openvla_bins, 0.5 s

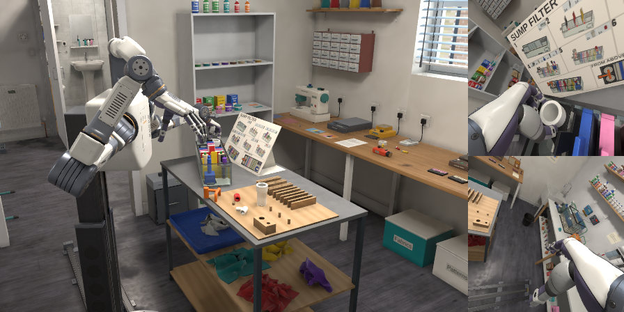R -150 -51 1208, 1 95 33, 100 -1 0, 96, tips 15 -12 123, 21 106 124, 4 106 125, -13 107 122, -28 104 102. L -113 -94 2505, 0 95 32, -59 25 -77, 31, tips 15 -14 124, 15 -75 125, 7 -45 63, -10 -42 56, -22 -41 51. Base. Camera 869, -1 -95 -33

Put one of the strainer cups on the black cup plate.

128 128 128 128 128 128 255 128 128 128 128 128 128 128 128 128 128 128 128 128 128 128 130 118 126 128 128 128 152 128 148 128 128 110 128 128 128 133 128 129 131 128 129 131 128 128 128
